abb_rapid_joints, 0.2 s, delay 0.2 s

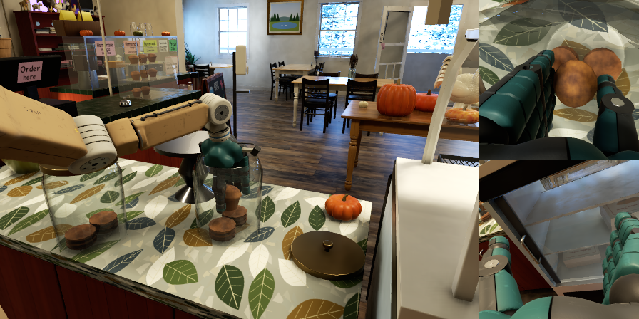R joints 12 38 60 123 -66 10, 584 -343 113, 60 78 -17, 71 -62 -34, 156, tips 0 -96 181, 43 93 184, 14 93 184, -14 93 184, -43 93 184. L joints 27 54 64 43 -85 32, 560 658 137, 21 17 -96, -67 -69 -27, 68, tips 0 76 188, 43 -18 196, 14 -18 196, -14 -18 196, -43 -18 196. Torso joints 640. Camera 253 -210 569, 34 87 -35, 93 -36 0
T_ROB_R: MoveAbsJ [11.5,37.5,60.4,123.5,-65.7,10.4], vmax, fine, tool0;
T_ROB_R: g_MoveTo 156.4;
T_ROB_R: Set_thumb [0.0,-95.8,180.6];
T_ROB_R: Set_index [42.7,92.9,183.7];
T_ROB_R: Set_middle [14.2,92.9,183.7];
T_ROB_R: Set_ring [-14.2,92.9,183.7];
T_ROB_R: Set_little [-42.7,92.9,183.7];
T_ROB_L: MoveAbsJ [26.8,54.4,64.2,43.2,-85.0,32.1], vmax, fine, tool0;
T_ROB_L: g_MoveTo 68.1;
T_ROB_L: Set_thumb [0.0,76.3,188.3];
T_ROB_L: Set_index [42.7,-17.6,196.3];
T_ROB_L: Set_middle [14.2,-17.7,196.3];
T_ROB_L: Set_ring [-14.2,-17.7,196.3];
T_ROB_L: Set_little [-42.7,-17.6,196.3];
Set_torso [639.6];

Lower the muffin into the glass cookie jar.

T_ROB_L: MoveAbsJ [26.0,52.3,62.1,41.4,-82.0,30.9], vmax, fine, tool0;
T_ROB_L: g_MoveTo 53.4;
T_ROB_L: Set_thumb [0.0,72.0,189.4];
T_ROB_L: Set_index [42.7,-14.2,195.8];
T_ROB_L: Set_middle [14.2,-17.3,196.4];
T_ROB_L: Set_ring [-14.2,-17.3,196.4];
T_ROB_L: Set_little [-42.7,-14.2,195.8];
